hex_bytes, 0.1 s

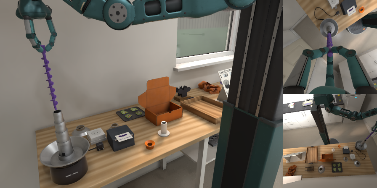R -343 61 637, 2 100 0, 83 -2 -56, 9, tips 0 -12 152, 11 7 152, -11 7 152. Base. Camera 1387, -1 36 93, 100 3 0

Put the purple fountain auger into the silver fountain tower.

8027FA86B800800800F00800800800800800800800800800800800800
